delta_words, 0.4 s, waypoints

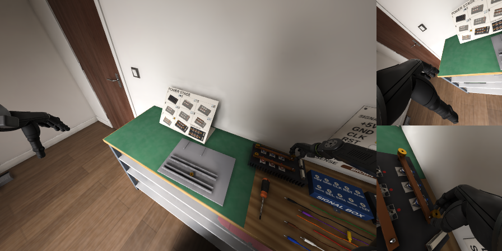R 581 573 414, -1 100 0, -2 0 100, 12, tips 11 26 104, 20 52 105, 5 50 105, -9 36 47, -18 35 43. L -377 260 242, 0 100 0, 13 0 -99, 81, tips 13 10 103, 18 -89 104, 3 -90 105, -11 -90 102, -24 -88 86. Base. Camera 664, 0 65 76, 100 0 0

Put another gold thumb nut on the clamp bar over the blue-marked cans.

R down 6 tipaway 0 close 12t502514496i498491497m501493497r500500500l500500500 L tipaway 0 B500500500
